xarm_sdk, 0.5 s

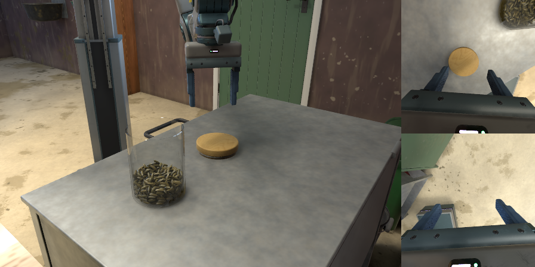R 684 -464 206, 0 0 -100, 0 -100 0, 110. L 540 355 133, 3 1 -100, 0 -100 -1, 78. Camera 1193 265 353, -91 9 -41, 10 100 0
right.set_servo_cartesian([684.3, -464.0, 206.3, 179.9, 0.1, 0.0])
right.set_gripper_position(850)
left.set_servo_cartesian([539.6, 355.4, 133.0, -179.3, -2.0, 0.0])
left.set_gripper_position(605)

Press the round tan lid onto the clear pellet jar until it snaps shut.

right.set_servo_cartesian([684.7, -464.4, 205.7, 179.9, 0.1, 0.0])
left.set_servo_cartesian([521.7, 368.3, 77.0, -179.9, -0.2, 0.0])
left.set_gripper_position(850)
